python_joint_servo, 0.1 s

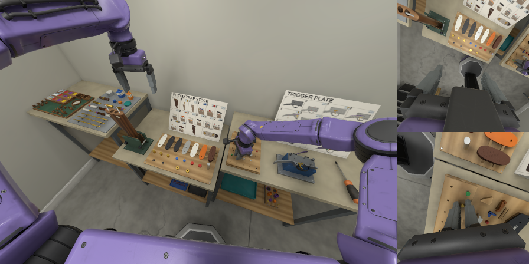R joints 109 30 43 96 90 62 -70, 509 -173 896, 0 0 -100, 96 28 0, 15. L joints 151 25 28 76 0 -106 52, 545 263 1257, 0 0 -100, 0 -100 0, 94. Torso joints 817. Base. Camera 127 7 1529, 64 6 -77, 9 -100 0
right.servo_j([1.910, 0.525, 0.752, 1.673, 1.568, 1.084, -1.220])
right.gripper.move(0.015)
left.servo_j([2.643, 0.430, 0.494, 1.327, 0.000, -1.843, 0.907])
left.gripper.move(0.094)
torso.move(0.817)
base.move(0.000, 0.000, 0.000)

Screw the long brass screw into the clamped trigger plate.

right.gripper.move(0.023)
